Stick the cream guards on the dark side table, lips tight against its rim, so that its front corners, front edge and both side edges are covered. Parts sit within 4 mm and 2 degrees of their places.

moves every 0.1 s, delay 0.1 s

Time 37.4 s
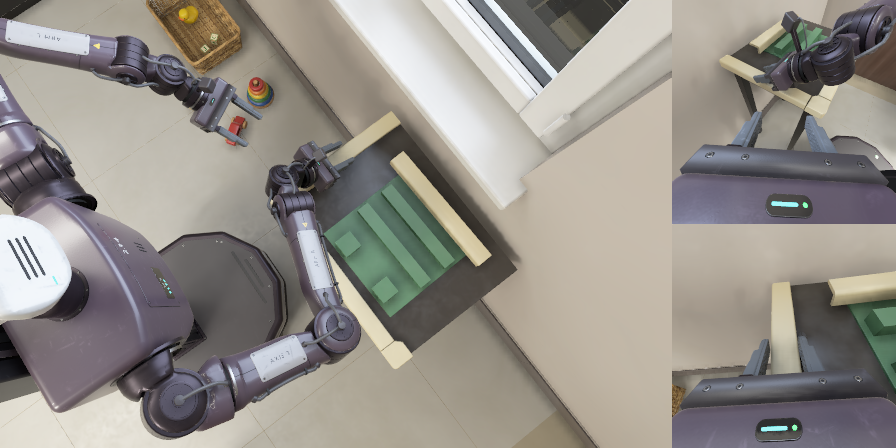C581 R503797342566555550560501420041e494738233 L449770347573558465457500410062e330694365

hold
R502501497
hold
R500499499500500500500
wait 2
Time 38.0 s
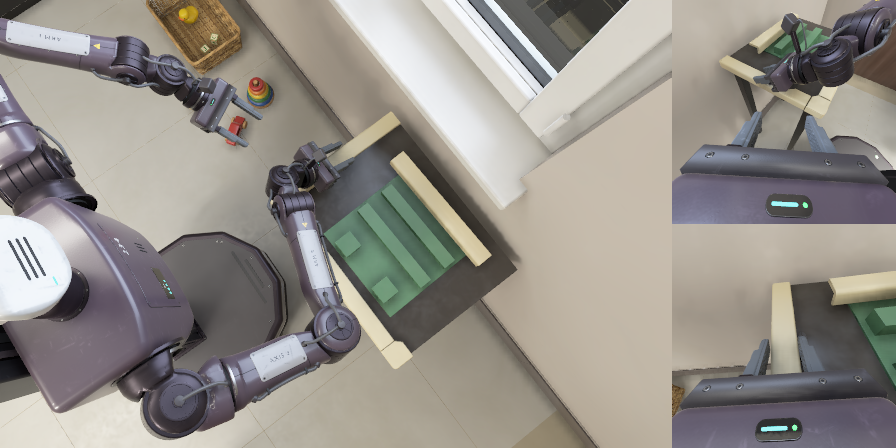C581 R503797342567555550560500420041e494738234 L449770347573558465457500410062e330694365

hold
R500499498500500500510
R500499498500500500509
hold
hold
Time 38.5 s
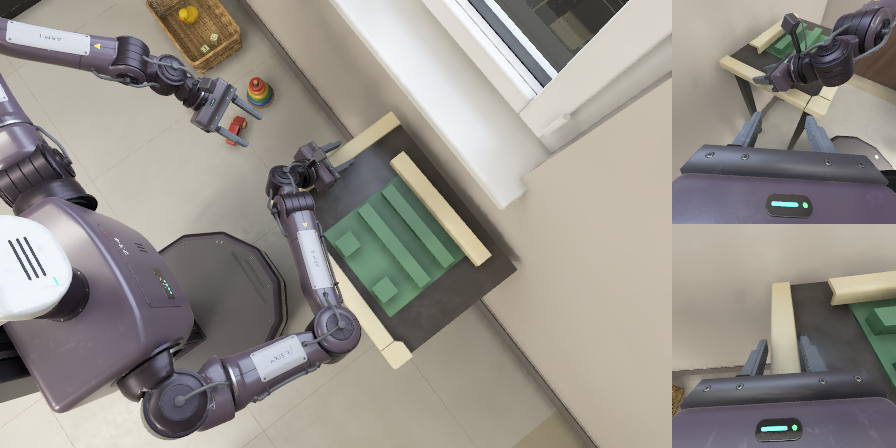C581 R503797342567555550560500420051e494738233 L449770347573558465457500410062e330694365

hold
R499496500
R499491501
R495492505500501500500
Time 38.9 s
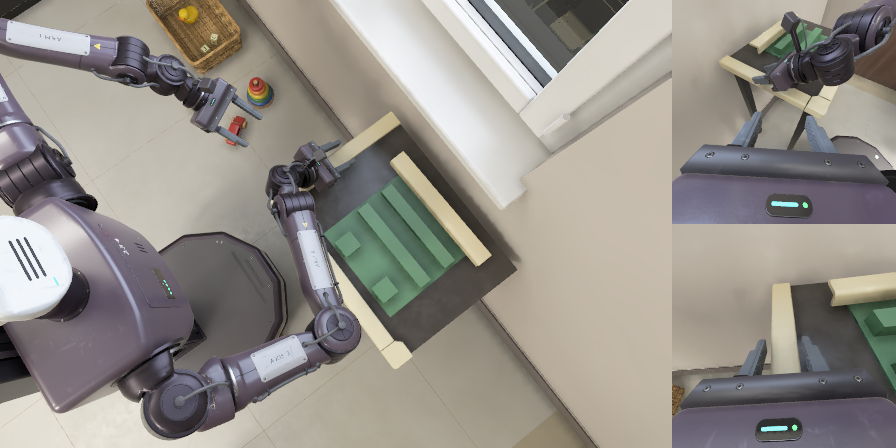C581 R503795343566555550560500420050e494738233 L449770347573558465457500410062e330694365

R491497510
R491501509
R496503504
R499504500
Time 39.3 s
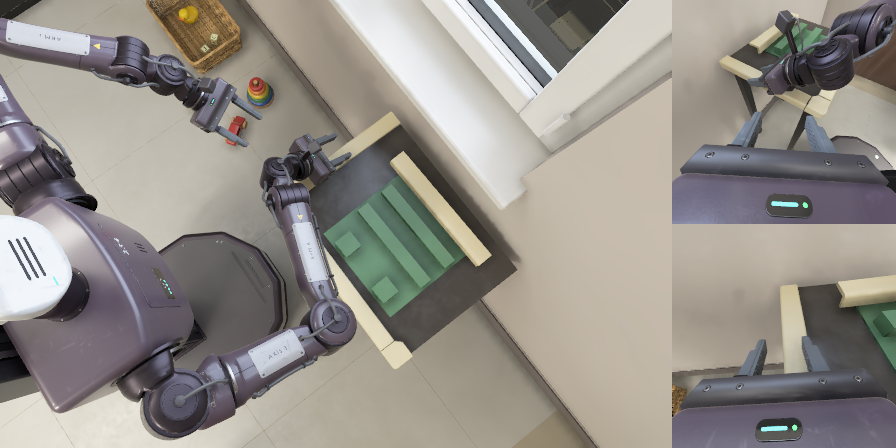C581 R500796346567555549559500420050e492739237 L449770347573558465457500410062e330694365

R500504499
R500503499
R499505498
hold
